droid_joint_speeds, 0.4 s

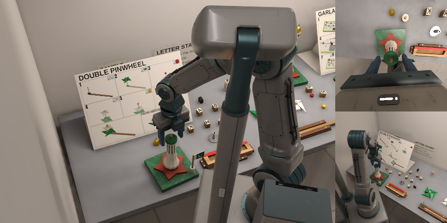R joints -60 11 6 127 -2 43 24, 215 339 179, 0 0 -100, 69 -73 0, 62. Torso joints 518. Camera -605 160 1116, 70 16 -70, 22 -98 -1

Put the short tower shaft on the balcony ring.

[0.11, -0.14, -0.03, -0.15, 0.03, 0.28, -0.17, 0.44, 0.000]
